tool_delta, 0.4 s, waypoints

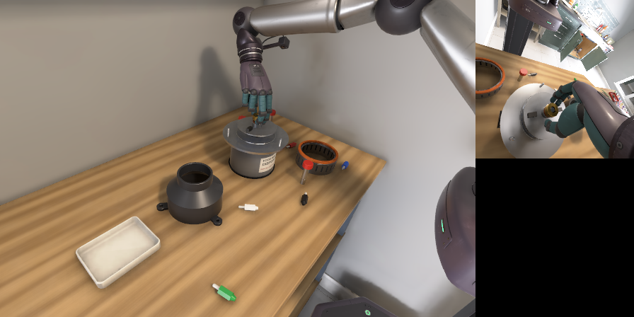R 80 314 646, 0 100 0, 28 0 -96, 37, tips 15 20 124, 23 73 125, 7 73 125, -10 40 66, -21 39 59. Base. Camera 483, 5 58 81, 100 -8 0

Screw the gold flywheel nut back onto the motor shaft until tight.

R500501500500500506470t500511500i500492500m500489500r500500500l500500500 B500500500
